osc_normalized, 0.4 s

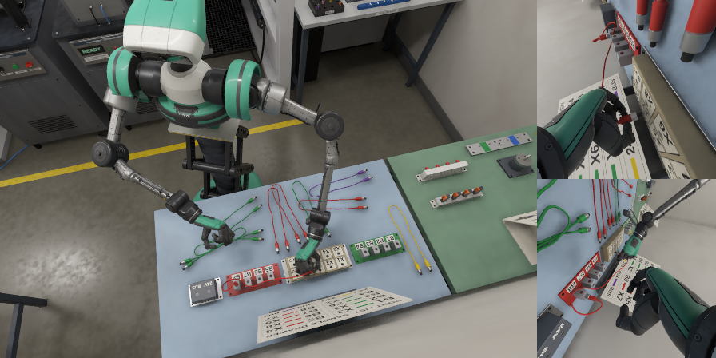R 490 207 1026, 79 37 -50, -42 91 0, 14, tips 17 26 106, 17 67 108, 6 43 74, -10 40 66, -21 39 59. L 496 537 915, 74 49 -47, -57 82 -5, 3, tips 18 -33 106, 18 -58 108, 6 -45 62, -10 -43 56, -22 -42 51. Base. Camera 703 451 2021, -46 -12 -88, -20 98 -3

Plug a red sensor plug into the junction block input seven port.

[0.000, 0.000, 0.000, 0.000, 0.000, 0.000, 0.71, 0.000, 0.000, 0.000, 0.000, 0.000, 0.000, 0.000, 0.000, 0.000, 0.000, 0.000, 0.000, 0.000, 0.000, 0.000, 0.001, -0.003, -0.040, -0.013, -0.019, -0.001, 1.00, 0.000, 0.000, 0.000, 0.000, 0.000, 0.000, 0.000, 0.000, 0.000, 0.000, 0.000, 0.000, 0.000, 0.000, 0.000, 0.000, 0.000, 0.000]
